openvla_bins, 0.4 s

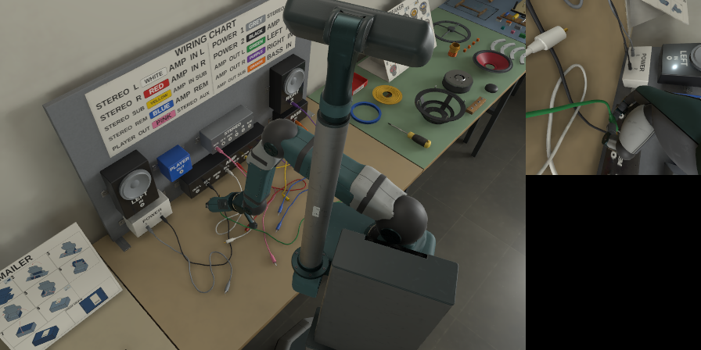R -156 96 1578, -9 -11 99, -99 11 -8, 1, tips 18 35 106, 19 56 108, 6 45 63. Base. Camera 1326, 0 -64 -77

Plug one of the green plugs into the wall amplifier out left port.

122 127 129 134 137 96 0 128 128 128 128 128 128 128 128 128 128 128 128
